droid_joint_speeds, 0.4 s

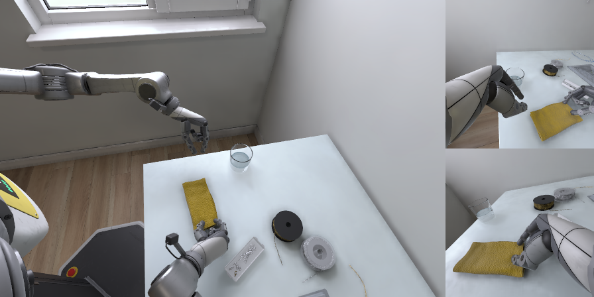R joints -43 16 10 127 -148 34 -129, 339 -301 761, 51 51 -69, 66 -75 -6, 14, tips 15 29 134, 16 71 135, 7 47 80, -11 43 72. L joints 46 22 -53 88 -108 50 -156, 490 -154 867, -43 -44 -79, -73 68 3, 2, tips 16 -37 134, 17 -64 136, 7 -47 81, -11 -43 71. Torso joints 729. Camera 184 -406 1424, 52 27 -81, 53 -85 5

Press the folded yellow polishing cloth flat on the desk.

[-0.06, 0.03, 0.15, 0.27, 0.06, 0.23, 0.08, 0.86, 0.000, 0.000, 0.000, 0.000, 0.000, 0.000, 0.000, 0.000, 0.000, 0.000, 0.000, 0.000, 0.00, 0.00, 0.00, 0.00, 0.00, 0.00, 0.00, 0.98, 0.000, 0.000, 0.000, 0.000, 0.000, 0.000, 0.000, 0.000, 0.000, 0.000, 0.000, 0.000, 0.000]
